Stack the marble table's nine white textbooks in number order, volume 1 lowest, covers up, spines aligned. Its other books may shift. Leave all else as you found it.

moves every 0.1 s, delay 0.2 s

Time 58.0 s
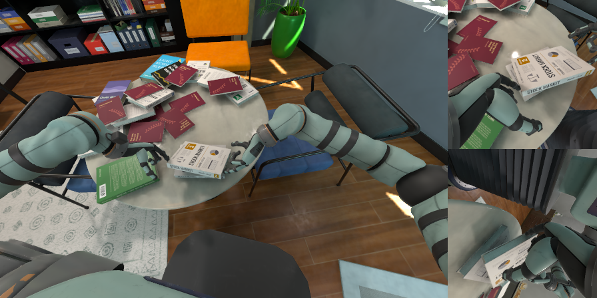C559 R497608309425556535466514407050t513503604i515594601m505537562e592577270 L445604297547571447486447416046t513497604i512413603m505464562e364563251 E513546

R498515504i495483502 L504515502i506513502e505515502
R497510502i495488501 L503510501i507512502e505512502
R498506500 L503505499
R499502499i497503500 L502502499i506505502
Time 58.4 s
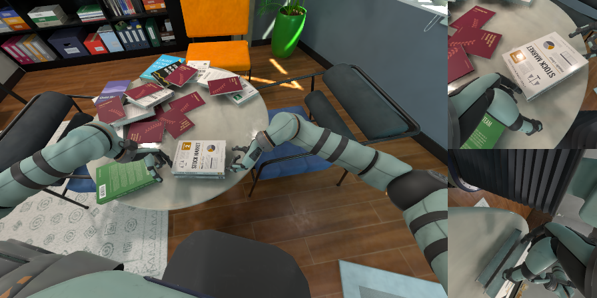C559 R497617310425556535467514407038t513503604i513570606m505537562e590581269 L445613298547571447486447417041t513497604i511424604m505464562e366570250 E513546

R499500499i497508500 L501500499i505501501
R499499499i497511500 L501499499i504498501
R499498499i498513499 Li503496500
Ri498514499 Li503495500
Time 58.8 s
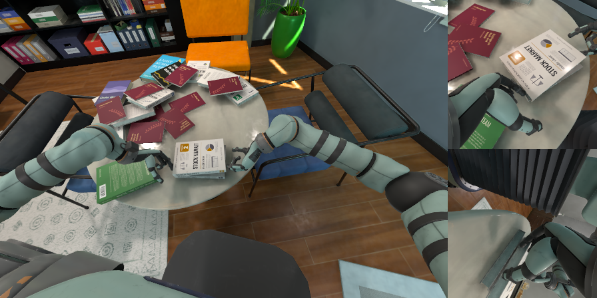C559 R497618311425556536466514407035t513503605i512564606m505537562e589582269 L444614298547570447485447417037t513497604i515432606m505464562e367571249 E513546

Ri498514499 Li502494500
Ri498514499 Li502493500
Ri498512498 Li502494500
Ri498510498 Li503494500
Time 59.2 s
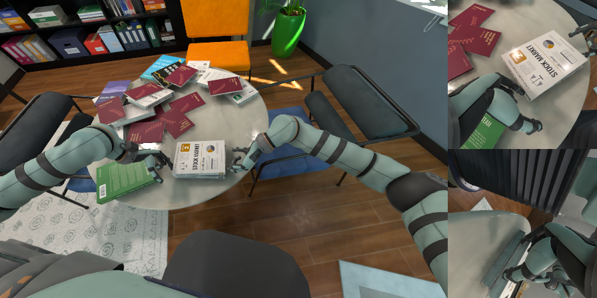C559 R498618311426556536466514407039t513503605i512573606m505537562e590582269 L444614298547571447485447417038t513497604i514428606m505464562e367571249 E513546

hold
Ri497504499 Li503494500
Ri497501499
Ri497499500
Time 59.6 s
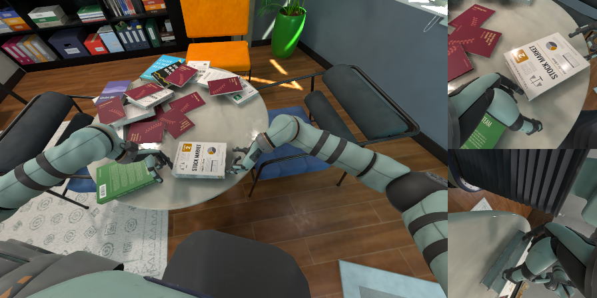C559 R498618311425556536466514407044t513503604i513582605m505537562e590581269 L444614298547571447485447417040t513497604i513426606m505464562e367571249 E513546

Ri497498500 L502500500
R500498500i497497500 L500500500i503495499
R502498500i497497500 L499499499
R504497499i498497500 L497498499
